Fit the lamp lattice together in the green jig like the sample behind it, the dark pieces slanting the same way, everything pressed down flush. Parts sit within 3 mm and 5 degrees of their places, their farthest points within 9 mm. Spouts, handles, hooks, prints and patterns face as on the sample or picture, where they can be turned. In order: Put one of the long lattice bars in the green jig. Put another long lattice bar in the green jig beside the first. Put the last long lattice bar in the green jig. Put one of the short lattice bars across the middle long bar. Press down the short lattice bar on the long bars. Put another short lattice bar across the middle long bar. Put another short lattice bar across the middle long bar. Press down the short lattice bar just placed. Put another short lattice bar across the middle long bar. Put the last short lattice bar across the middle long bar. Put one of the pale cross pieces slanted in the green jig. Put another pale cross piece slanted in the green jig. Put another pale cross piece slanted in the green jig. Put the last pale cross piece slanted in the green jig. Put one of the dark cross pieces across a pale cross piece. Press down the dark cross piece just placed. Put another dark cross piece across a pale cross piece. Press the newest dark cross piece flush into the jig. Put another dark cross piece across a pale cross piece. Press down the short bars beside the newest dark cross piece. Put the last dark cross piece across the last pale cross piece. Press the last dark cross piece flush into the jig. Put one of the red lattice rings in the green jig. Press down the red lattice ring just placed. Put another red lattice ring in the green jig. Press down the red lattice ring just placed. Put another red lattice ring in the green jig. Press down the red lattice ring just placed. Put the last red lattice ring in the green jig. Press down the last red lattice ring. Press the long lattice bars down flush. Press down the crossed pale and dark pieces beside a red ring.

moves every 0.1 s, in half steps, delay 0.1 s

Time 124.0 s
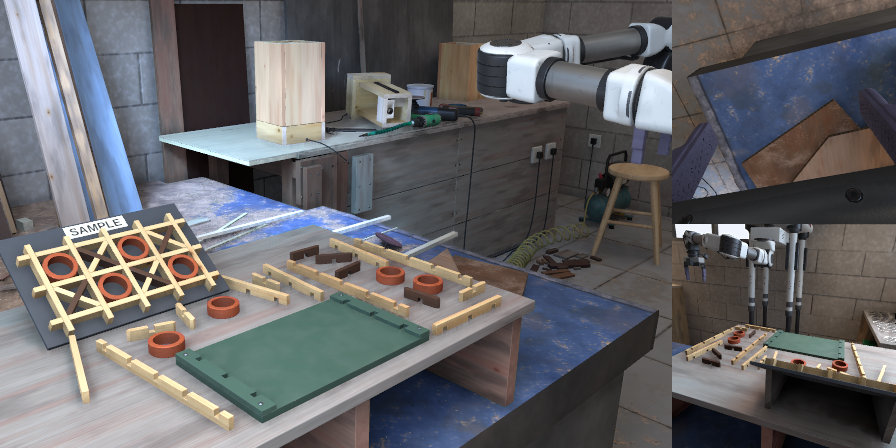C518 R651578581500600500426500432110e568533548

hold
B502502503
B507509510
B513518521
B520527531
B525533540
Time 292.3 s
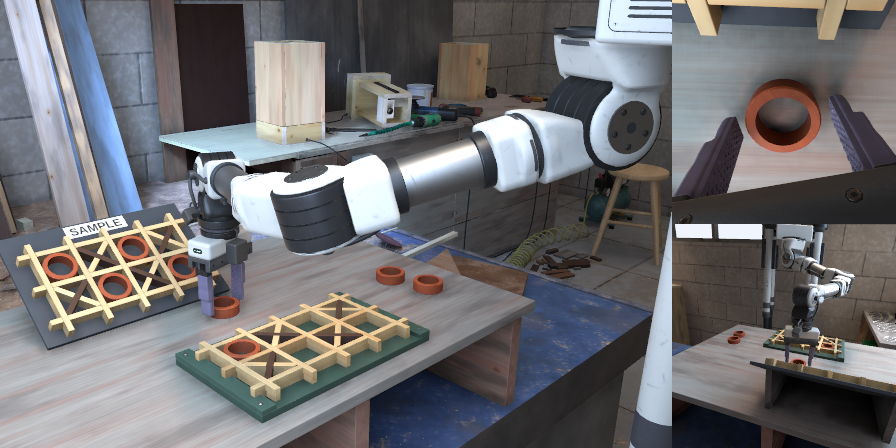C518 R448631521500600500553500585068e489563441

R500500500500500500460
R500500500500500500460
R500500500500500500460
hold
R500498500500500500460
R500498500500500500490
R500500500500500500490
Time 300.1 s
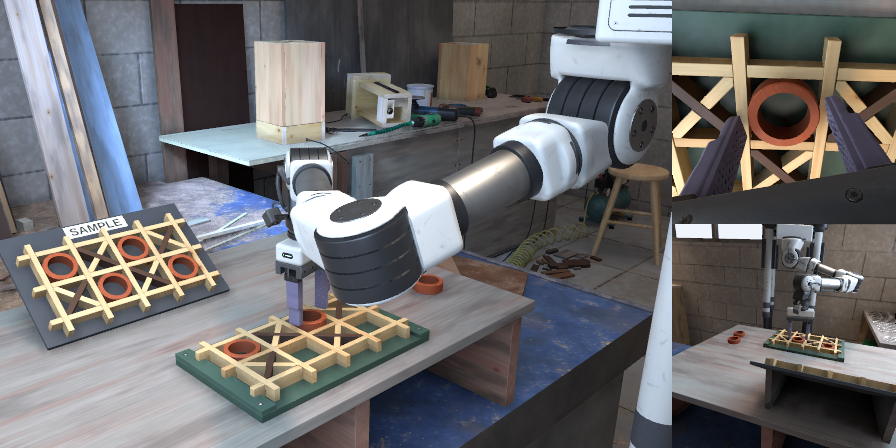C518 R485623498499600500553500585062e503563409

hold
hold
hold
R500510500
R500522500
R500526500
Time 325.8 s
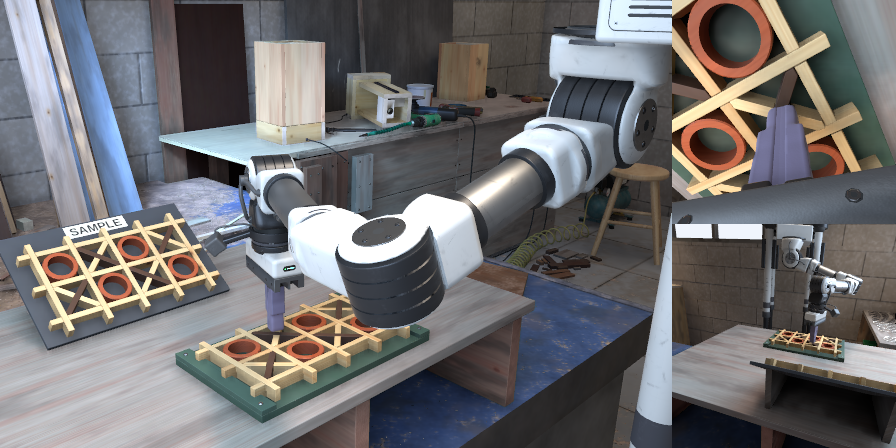C518 R473625487500600500455500589000e508567404

R500518500
R500518500
R500516500
R500518500
R500520500
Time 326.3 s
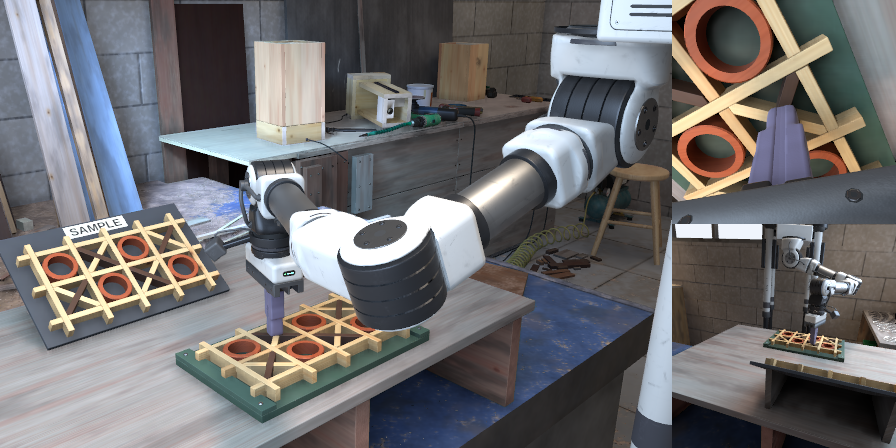C518 R473626487500600500455500589000e508568404

R500522500
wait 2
R502500500
R498478500500500500540
R480444497500500500540e490478503
R463416493500498500540
R451402489500498500540
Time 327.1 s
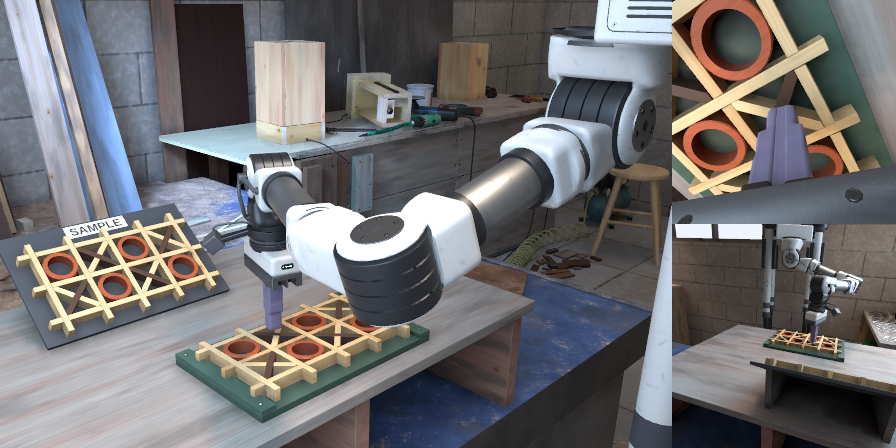C518 R471622487500600500455500589000e507566404

R447400490500498500540
R445398490500498500540e477424507
R445400490500496500540e479412507
R451408491500498500540e482424512
R457422492500498500540e489430508
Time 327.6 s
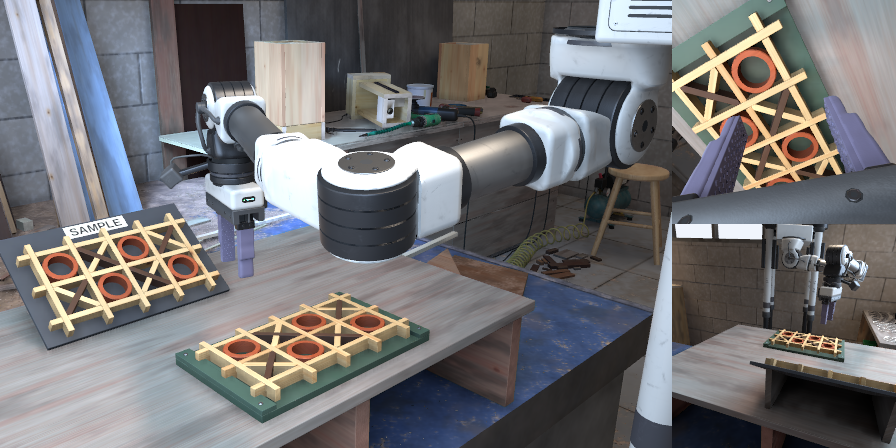C518 R458596484500600500453500588068e501549406

R471446494500498500527e491444509
R480466497
R492484499
Re502486498
R500500498
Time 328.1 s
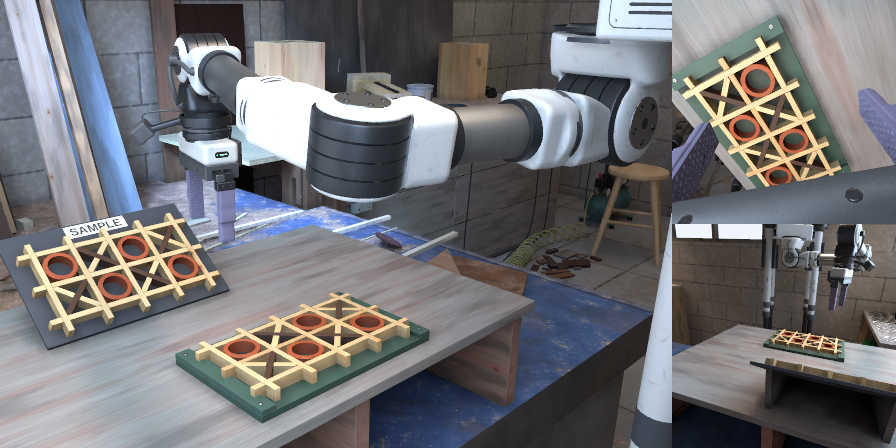C518 R451583483500600500452500588110e499537408

hold
hold
R500502500
hold
hold
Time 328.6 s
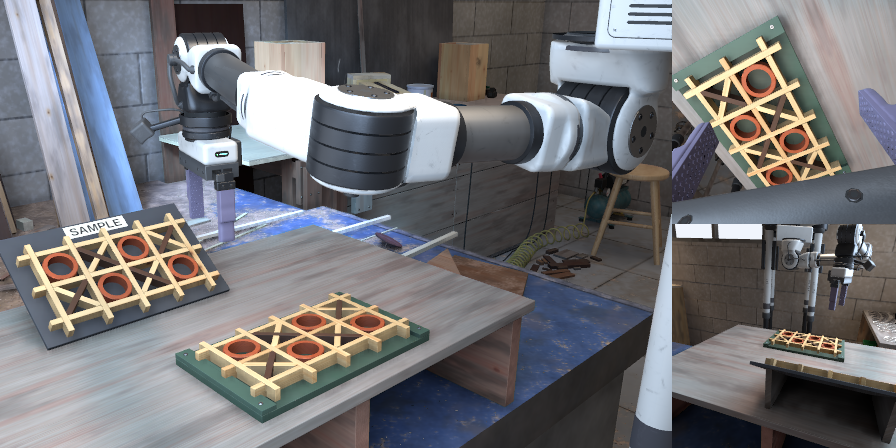C518 R451583483500600500452500588110e500536408

hold
hold
hold
hold
hold
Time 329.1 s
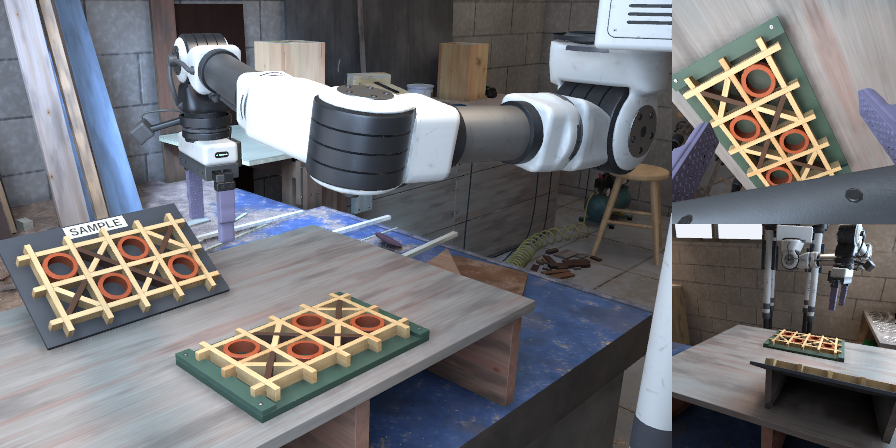C518 R451583483500600500452500588110e500536408

hold
hold
hold
hold
hold
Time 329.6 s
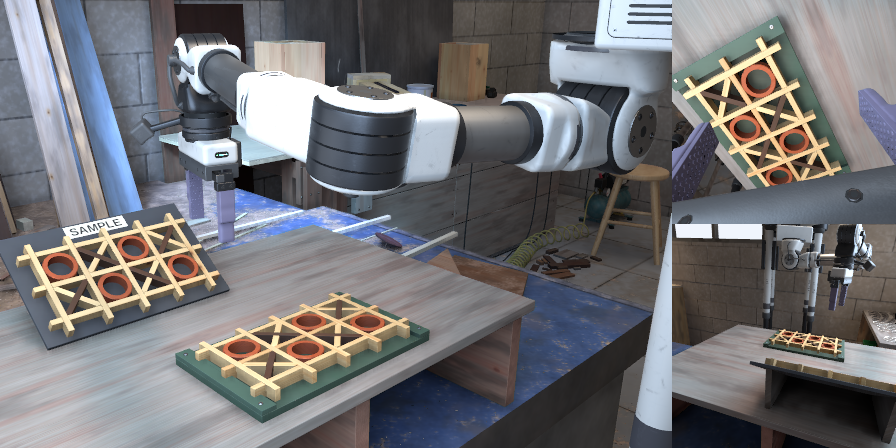C518 R451583483500600500452500588110e500536408

done
